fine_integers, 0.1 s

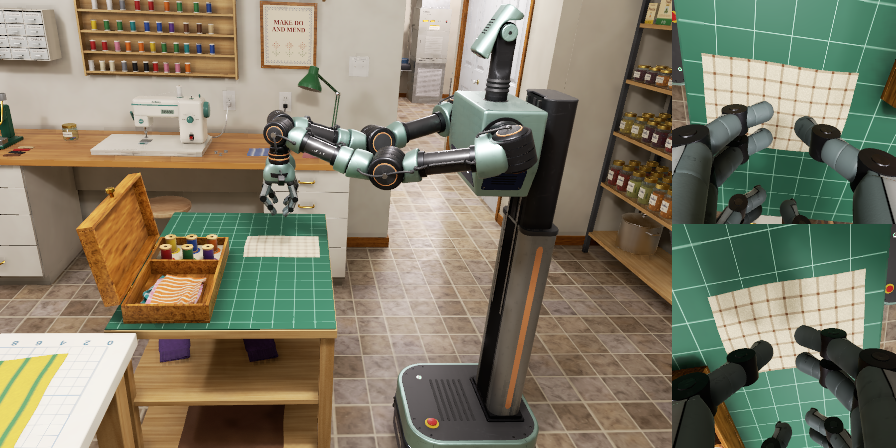R 666 -43 1002, 0 3 -100, -99 10 0, 16, tips 0 -17 145, 12 16 146, -12 16 146. L 665 50 1002, 0 -2 -100, 100 9 0, 16, tips 0 17 145, 12 -16 147, -12 -16 146. Base. Camera 583 1492 1582, -5 -92 -40, -100 4 3
66634,-4305,100162,-20924,23221,309,1596,0,-1693,14523,1152,1602,14629,-1151,1624,14635,66523,4968,100161,21149,23109,-190,1568,0,1669,14536,1152,-1602,14651,-1151,-1618,14637,0,0,0

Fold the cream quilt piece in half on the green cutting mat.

66545,-4374,99953,-20916,23215,313,3986,0,-3193,14523,1151,3102,14629,-1152,3124,14635,66426,4936,99952,21143,23109,-187,3860,0,3169,14536,1152,-3002,14651,-1152,-3018,14637,21,26,0
